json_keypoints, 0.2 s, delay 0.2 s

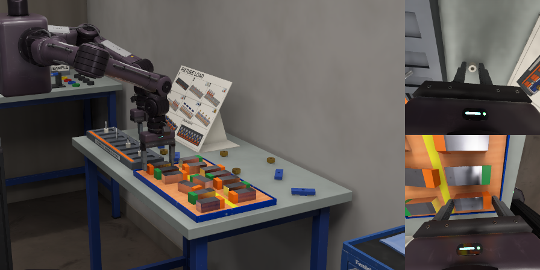R 388 -438 26, 0 0 -100, -100 0 0, 91. L 524 -28 0, 0 -1 -100, 100 0 0, 29. Base. Camera -495 -2339 744, 47 84 -28, 87 -49 0
{"right": {"points": [388.3, -437.8, 145.9, 443.9, -438.0, 26.0, 333.1, -437.9, 25.8]}, "left": {"points": [524.7, -26.8, 119.6, 548.5, -27.6, -0.4, 500.0, -27.7, -0.3]}, "base": [0.0, 0.0, 0.000]}

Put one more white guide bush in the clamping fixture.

{"right": {"points": [388.3, -438.0, 145.9, 444.0, -438.1, 26.0, 333.2, -438.0, 25.7]}, "left": {"points": [525.1, -27.4, 119.8, 534.7, -28.3, -0.3, 514.7, -28.3, -0.2]}}
